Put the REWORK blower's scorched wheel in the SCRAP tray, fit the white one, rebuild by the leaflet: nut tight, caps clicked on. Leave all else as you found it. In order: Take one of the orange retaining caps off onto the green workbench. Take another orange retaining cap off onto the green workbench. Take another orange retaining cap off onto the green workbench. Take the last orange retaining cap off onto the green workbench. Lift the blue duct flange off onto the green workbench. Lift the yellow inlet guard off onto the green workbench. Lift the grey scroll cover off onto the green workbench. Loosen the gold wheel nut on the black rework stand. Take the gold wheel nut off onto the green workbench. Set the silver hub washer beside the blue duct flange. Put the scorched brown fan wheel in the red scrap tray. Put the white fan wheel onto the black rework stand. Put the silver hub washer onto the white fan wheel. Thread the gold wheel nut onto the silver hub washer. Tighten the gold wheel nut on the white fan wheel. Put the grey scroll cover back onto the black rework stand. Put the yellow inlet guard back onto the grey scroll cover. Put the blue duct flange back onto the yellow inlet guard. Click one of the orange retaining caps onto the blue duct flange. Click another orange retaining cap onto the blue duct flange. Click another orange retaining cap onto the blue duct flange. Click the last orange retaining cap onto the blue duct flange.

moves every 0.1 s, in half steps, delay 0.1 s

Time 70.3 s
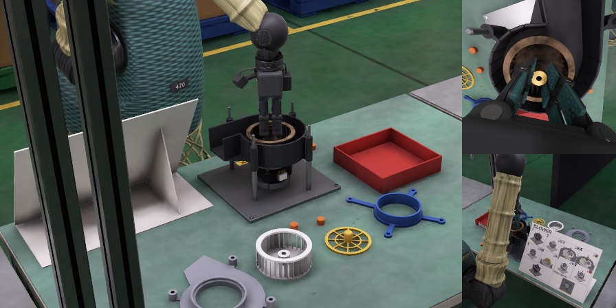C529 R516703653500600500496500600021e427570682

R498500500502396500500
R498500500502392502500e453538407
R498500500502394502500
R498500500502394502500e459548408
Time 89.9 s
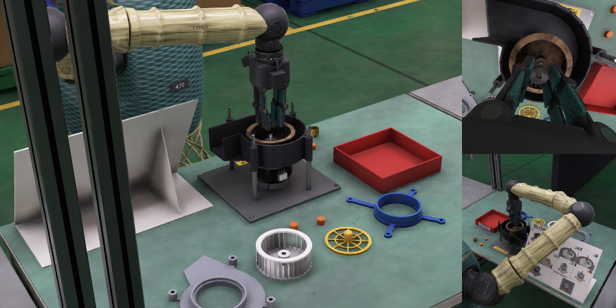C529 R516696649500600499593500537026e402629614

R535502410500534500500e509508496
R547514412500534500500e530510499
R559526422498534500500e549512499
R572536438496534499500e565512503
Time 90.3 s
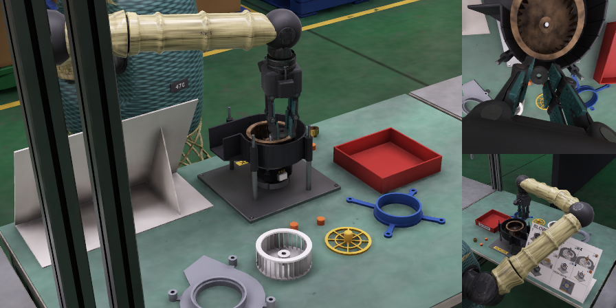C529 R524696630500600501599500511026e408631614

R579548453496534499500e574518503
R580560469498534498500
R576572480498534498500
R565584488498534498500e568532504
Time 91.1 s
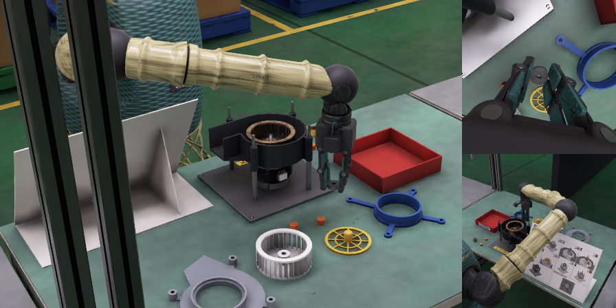C529 R551727619499600501592501461026e435644615

R505550503498528498500
R501534504500524500500
R500524502500516500500
R502518502500508500500
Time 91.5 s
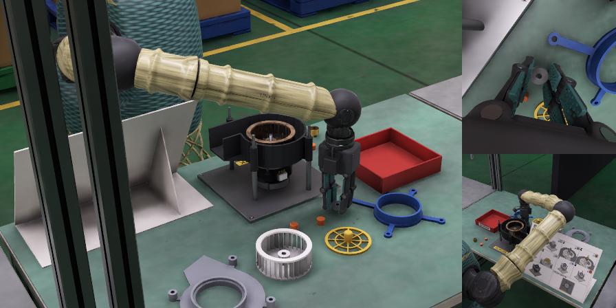C529 R552737620500600500583500444026e438646615

R500514502500502500517
R500508500
hold
hold
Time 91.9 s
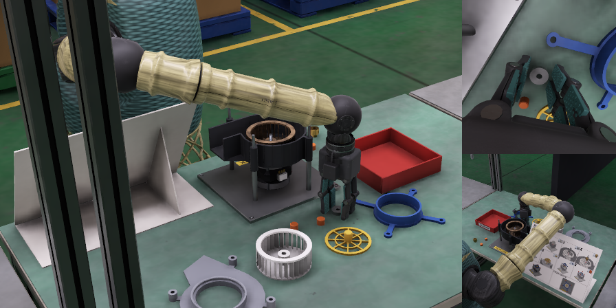C529 R552740620500600500581500442043e438647615

hold
hold
R500486502
R498468502
R496440501500502500500e484476503
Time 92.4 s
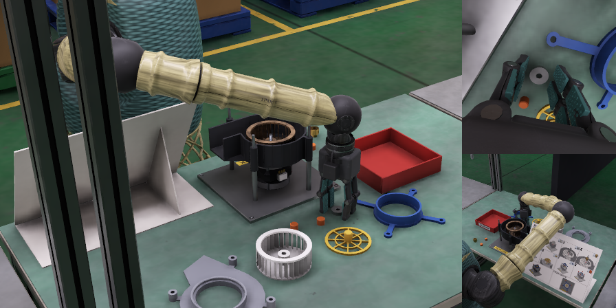C529 R552738620500600500581500442043e437645615

R492416499500502500493e478468504
R482402499500502500500e468456506
R468398502500504500500e454450506
R450404507e442450504
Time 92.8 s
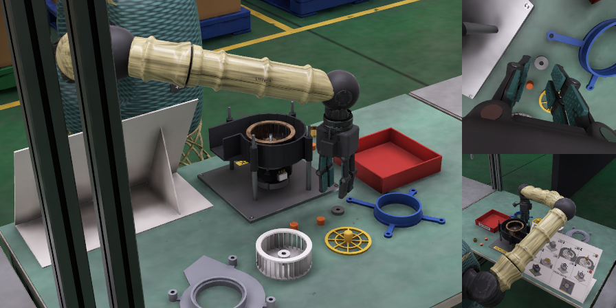C529 R549719620500600500581500441036e430636616

R437412511500502500500e434452504
R427424521500504502500e423458502
R419436533500504502500e421464502
R420452551e423468504
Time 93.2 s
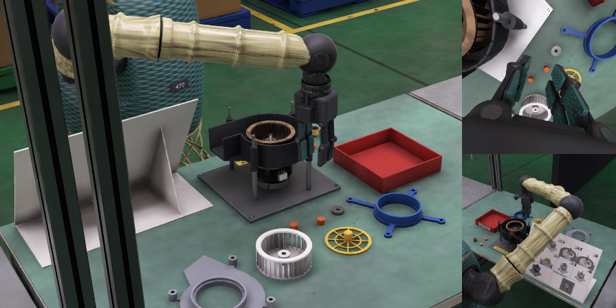C529 R534701623501600499579499439036e414626617

R424464566502502502500e432470506
R436478585502504502500e449472509
R450490594e468474512
R468506593500504502500e490480512
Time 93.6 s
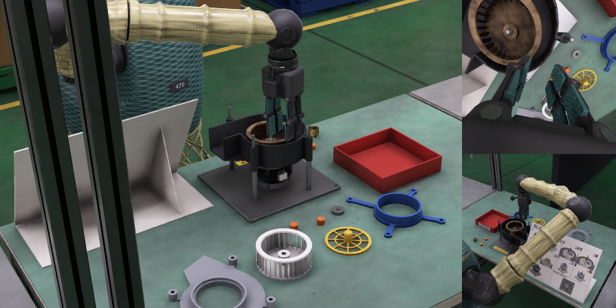C529 R520695636501600499578499437036e403621618

R482518582e508488509
R491528554502502502500
R498528523
R499520506
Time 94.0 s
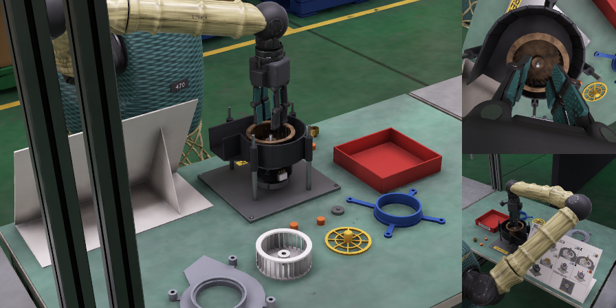C529 R515699653500600499576499436036e403619620

hold
hold
hold
R500512498
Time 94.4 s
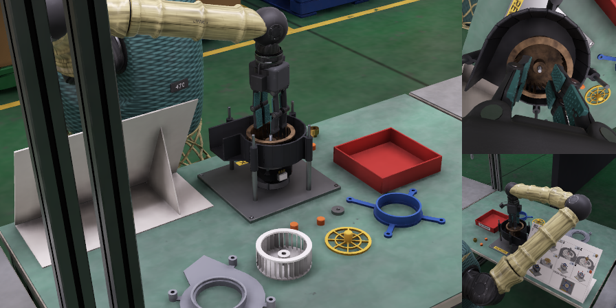C529 R515700653500600500576500436036e403619620

R502528498
R502544498
R500552498e510522488
R500542500e508520488
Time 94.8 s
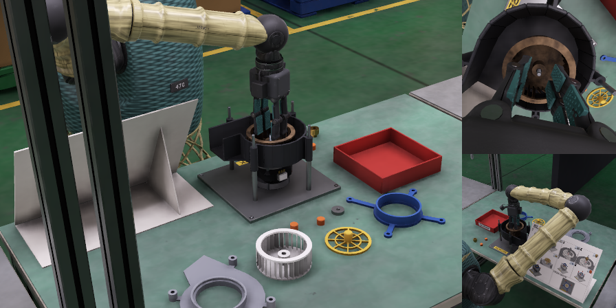C529 R515707653500600500576500435036e405622618

R500526500e505512493
R498512502
hold
hold
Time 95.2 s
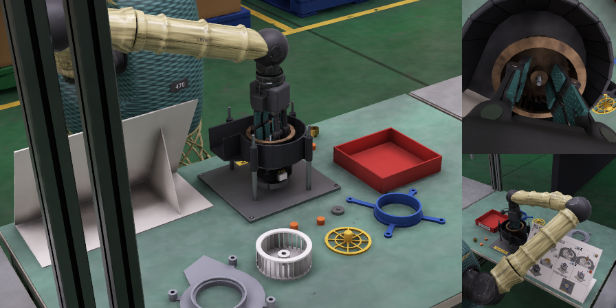C529 R515713653500600500576500436036e406624617

R502500500500500500478
hold
hold
hold
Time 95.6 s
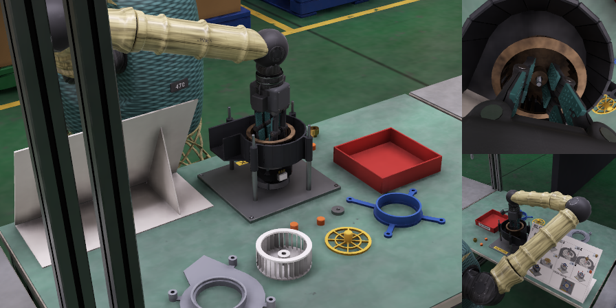C529 R516713653500600500576500435023e406624617

hold
hold
R500486502
R500470502
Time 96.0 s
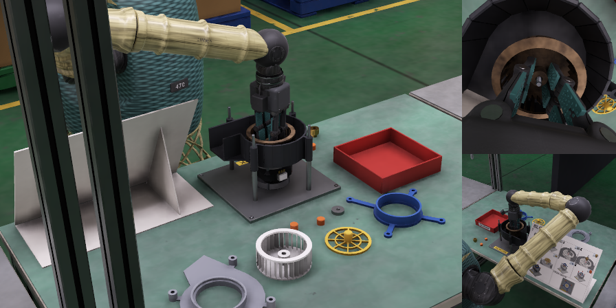C529 R515712653500600500576500436023e406624617

R500450500
R500436500e488482510
R502422502e488478514
R509416503e495472517
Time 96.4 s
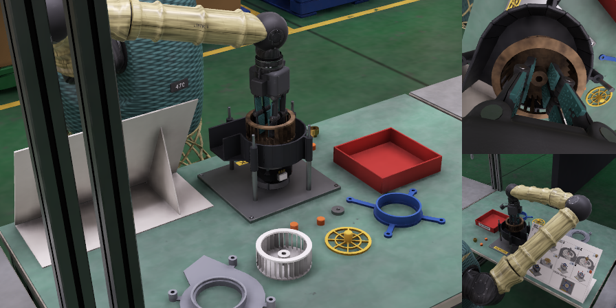C529 R516699653500600500576500436023e403619620

R528422507e518470519
R549440512e542474521
R575472519e573484521
R591496522e593494522
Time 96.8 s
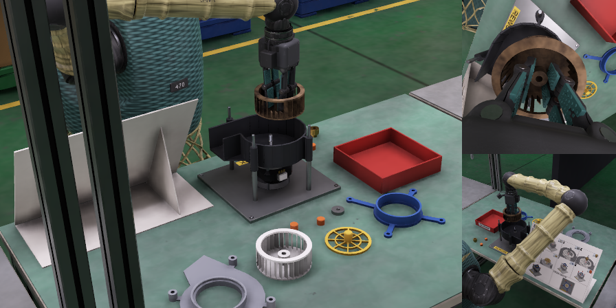C529 R523686654500600500576500436023e407614623

R598518523e599504521
R598532523e599512519
R594542524e597520519
R591546522e593524520
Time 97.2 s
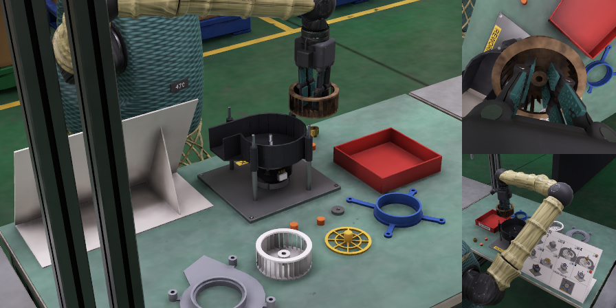C529 R546691660499600500576501436023e433616629

R589552523e591530520
R589552521e589532523
R587556521e588536525
R585558521e584538528
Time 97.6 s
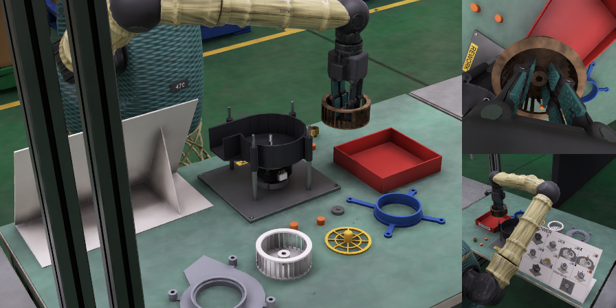C529 R566702665499600500576501436023e453623634

R583560522e583542530
R581560520e578546529
R574562517e570546528
R561560513e559542524
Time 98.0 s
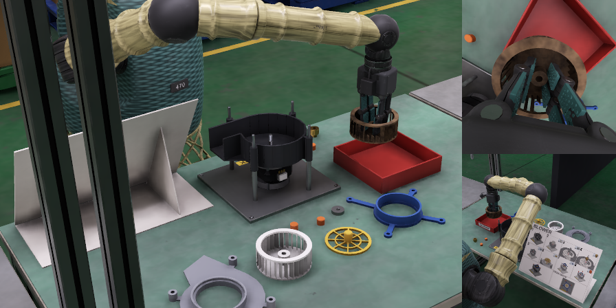C529 R581714669499600500576501435023e466630639

R536548510e537532514
R515532503
R504516499
hold
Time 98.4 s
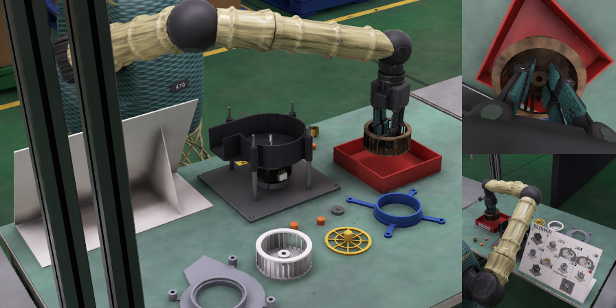C529 R588723670500600500576500435022e476637643

hold
hold
R500510500
R500522500
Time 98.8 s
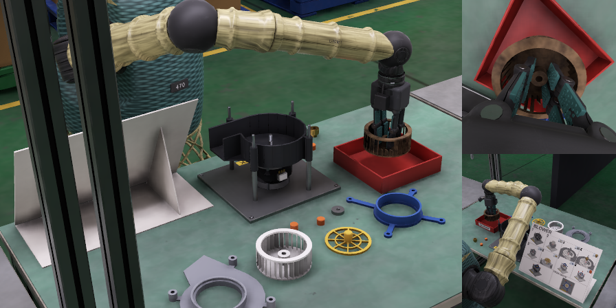C529 R589724670500600500576500435022e476638643

R500536500
R498542500
R498542500e509524494
R500536500e507522495
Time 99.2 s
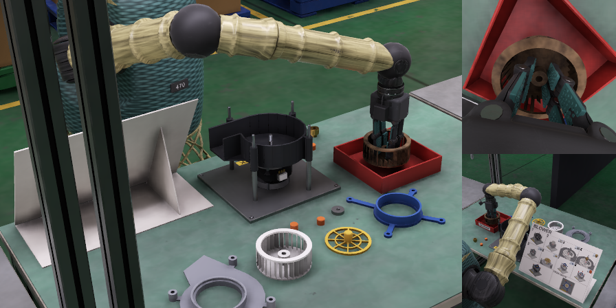C529 R588732670500600500576500435022e477640642

R500526500e506516497
R500516502500500500514
R500506502
hold
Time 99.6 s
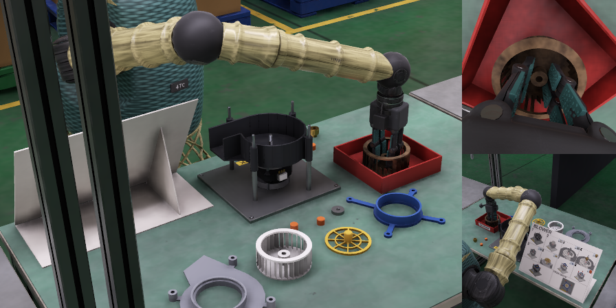C529 R588737670500600500576500435037e478644642

hold
hold
hold
R500488500
R500472500
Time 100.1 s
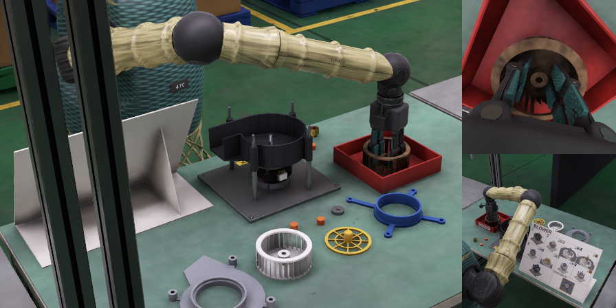C529 R589736670500600500576500435037e478644642

R500448500
R498434498e486470502
R492438491e481472497
R484454478e476478490
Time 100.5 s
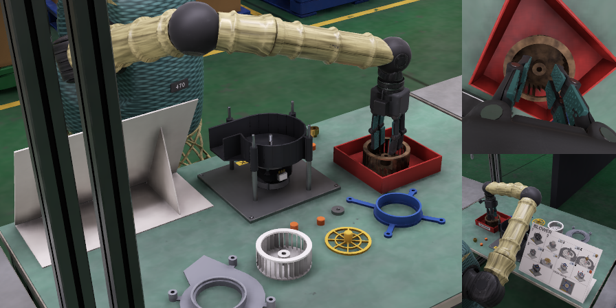C529 R588724669500600500576500435037e475637642

R467470453e461484474
R451480432e444488459
R440486417e433490453
R436492416e433496453
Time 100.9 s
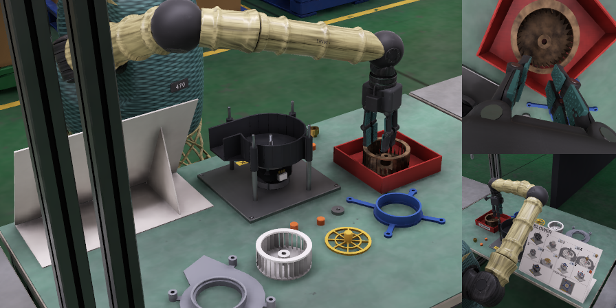C529 R578719656500600500576500435037e464634634

R436498416e431500455
R438500414e431502457
R436502414e432504459
R436502414e432504463
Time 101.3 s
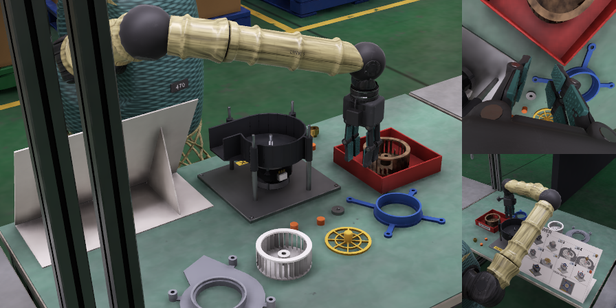C529 R566719640500600500576500435037e452634627

R438502414e435506467
R438500414e436506469
R436502414e436508471
R436502414e439508474
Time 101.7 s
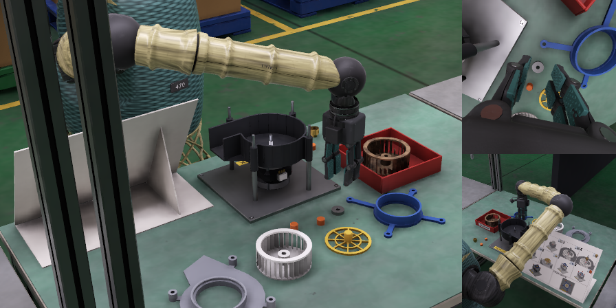C529 R550719618500600500576500435037e434636617

R438502416e439510476
R438502416e441512478
R438506416e442514480
R438506414e444516482
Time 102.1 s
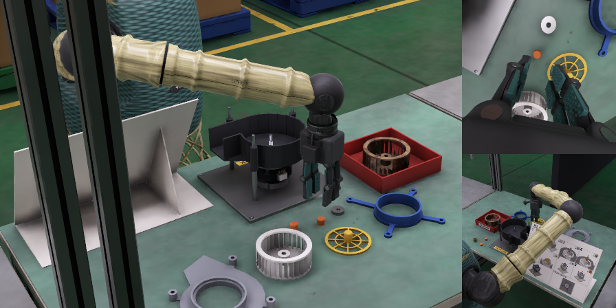C529 R537720600500600500576500435037e420639612

R438506414e447512485
R439508418e451514486
R442512423e455520486
R449516430e463518488
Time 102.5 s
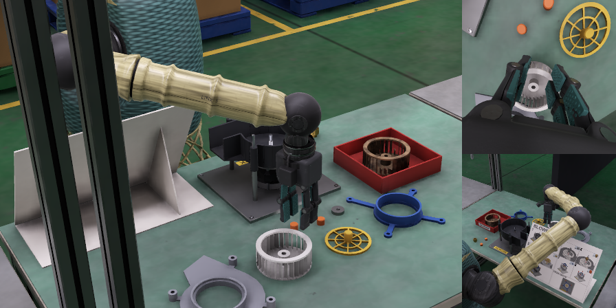C529 R523722581500600500576500435037e409643609

R465518453e476514492
R482516477
R494508491
R500500498
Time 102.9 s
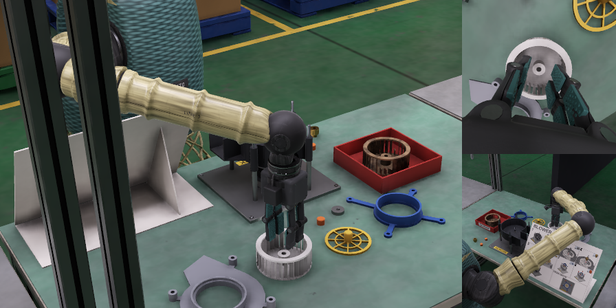C529 R518726574500600501576500435037e406645608

hold
hold
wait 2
R500512500
R498526498
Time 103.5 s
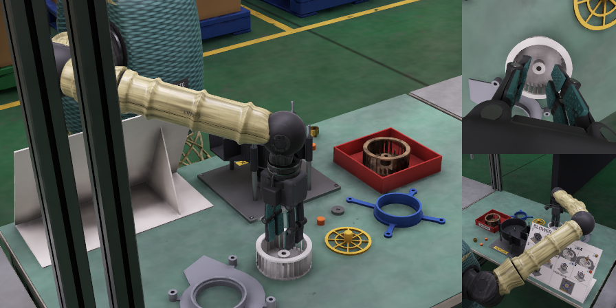C529 R518725574500600500576500435037e406645608

R497542496
R498550498
R500544500e503522493
R500526502e501520494
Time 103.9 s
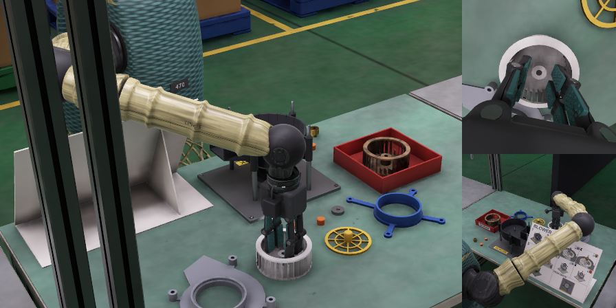C529 R518734574500600500576500435037e407648607

R500510500e500508498
hold
hold
R500500502500500500477
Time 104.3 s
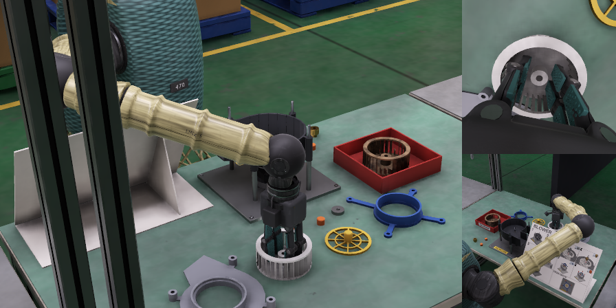C529 R518737574500600500576500435037e407650606

R500500502
hold
hold
hold
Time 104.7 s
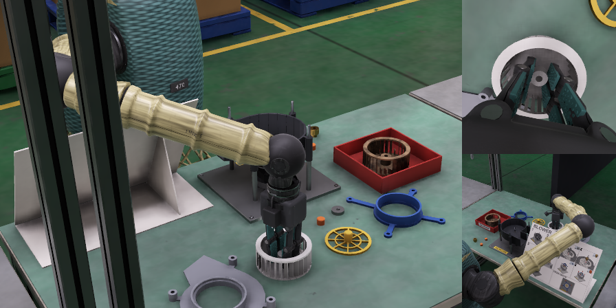C529 R518738574500600500576500435023e407650606

hold
R500486500
R500470502
R502444510
R502424520e488466510
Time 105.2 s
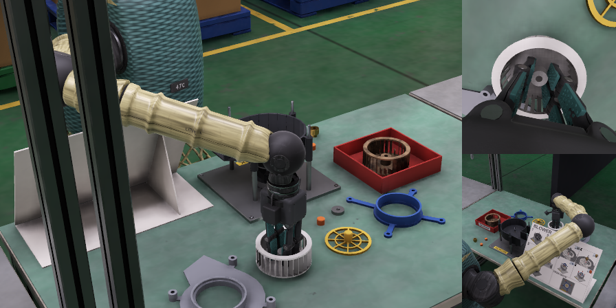C529 R518734574500600500576500435023e406647607

R498412537e484460511
R497412553e482456513
R499418565e483454517
R501424573e485458517
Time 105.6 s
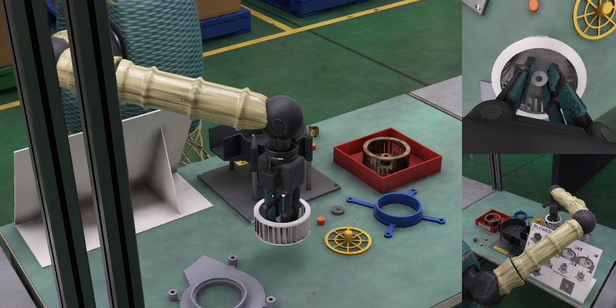C529 R517715583500600500576499435022e402638610

R500428579e485458517
R497432584e487458519
R497438588e489460518
R500442589e491462518
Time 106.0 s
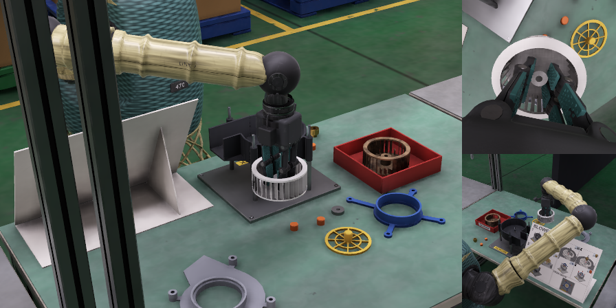C529 R517700600500600500576500436022e398629614

R500444589e493462519
R498448592e495464519
R497450594e498464521
R499454598e502464522
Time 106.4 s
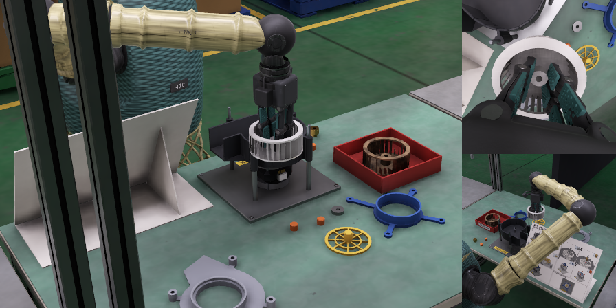C529 R516688619500600499576499436022e397620619

R500464600e506468521
R498476600e507470519
R497500596e511478514
R499524586e516488509
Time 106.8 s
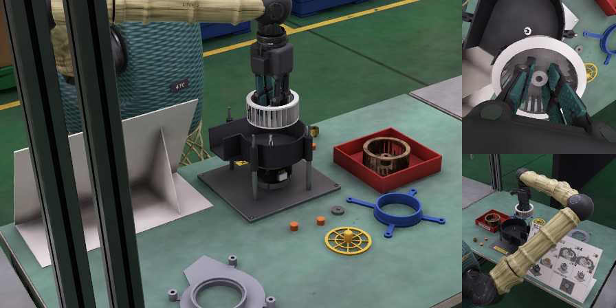C529 R516682640500600499576499436022e398614623

R499550563e518502501
R499564539e517514491
R499558518e512516490
R499538506e509512492
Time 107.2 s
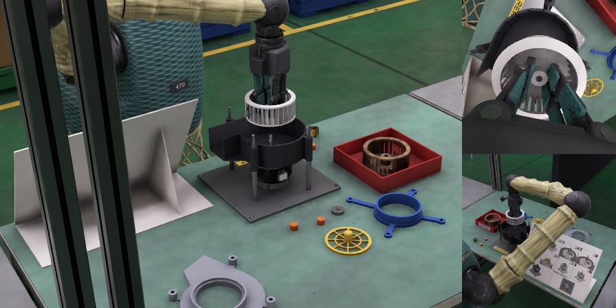C529 R515691652500600500576500436022e401614623

R500516502e503508495
hold
hold
hold
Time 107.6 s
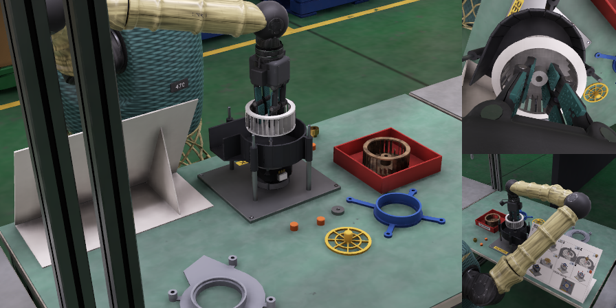C529 R515696653500600500576500436022e402616621

R500512502
R500524502
R500528500
R500524500
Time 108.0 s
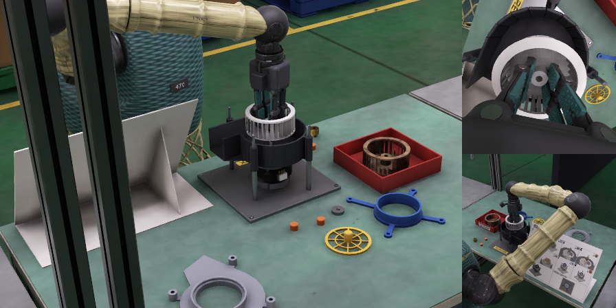C529 R515701653500600500576500436022e403617621

R500520502
R500516502
hold
hold
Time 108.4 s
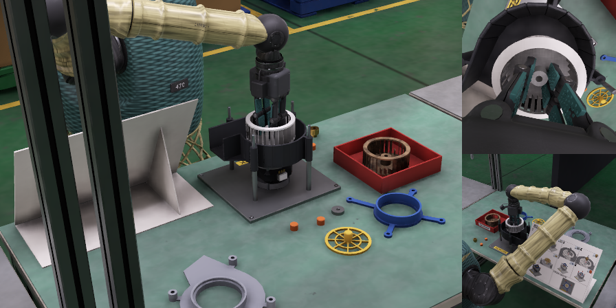C529 R515704653500600500576500436022e404618620

R500498500
hold
R500502500
R500510502
R500518502e505512493
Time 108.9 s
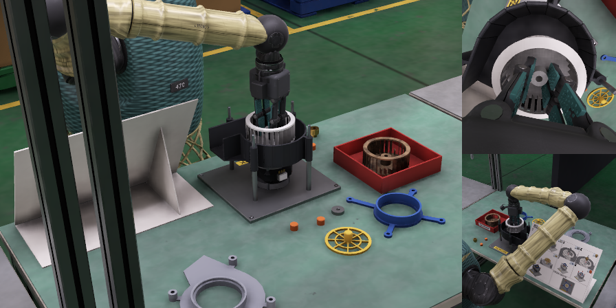C529 R515705653500600500576500436022e404618620

R500530500e506516491
R500536500e509516492
R500530502
R500518502
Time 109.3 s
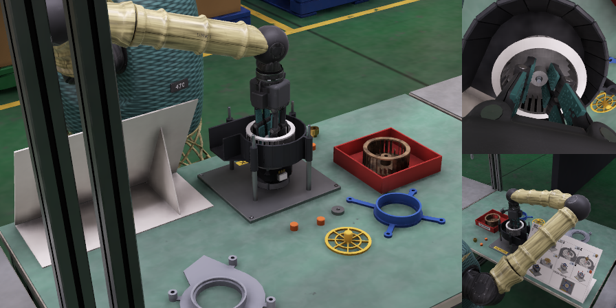C529 R515712653500600500576500436022e406621619

hold
hold
R500502500
hold
R500504500500500500514
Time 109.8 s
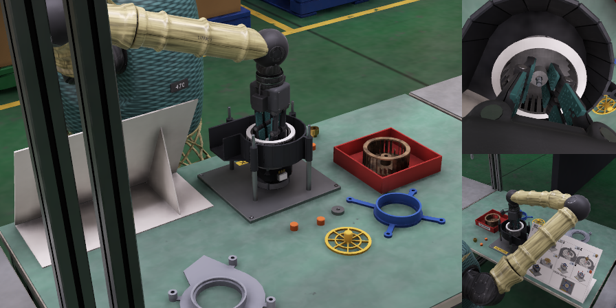C529 R515713653500600500576500436022e406621619

hold
hold
hold
hold
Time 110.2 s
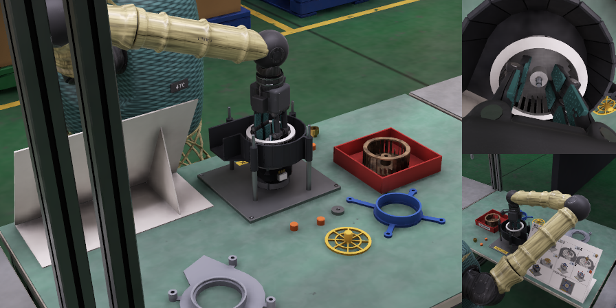C529 R515713653500600500576500436037e406622618

hold
R500486500
R500468500
R500444500e487482508
R502428500e484478511
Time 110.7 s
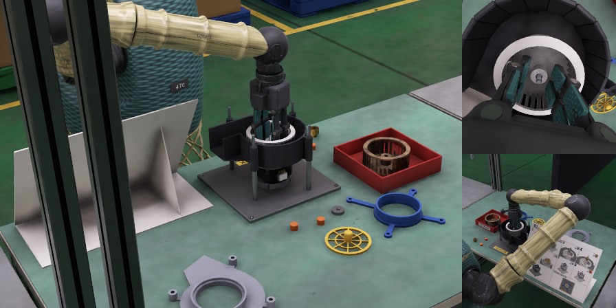C529 R515710652500600500576500436037e405620619

R502432487e486482511
R505446471500498500506e487490506
R514470441e495506497
R525490414500498500500e506518489
